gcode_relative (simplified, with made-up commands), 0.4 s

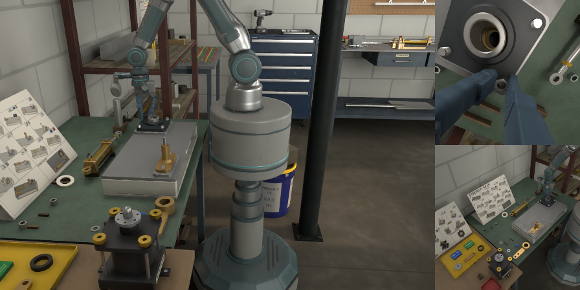R 446 70 926, 0 0 -100, 97 26 0, 18. Base. Camera -32 1458 1441, 11 -91 -41, -99 -12 0

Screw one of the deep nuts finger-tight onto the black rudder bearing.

G91 G1 X-0.3 Y-6.8 Z-0.2 A-0.1 B-0.1 C-36.4 S0.0
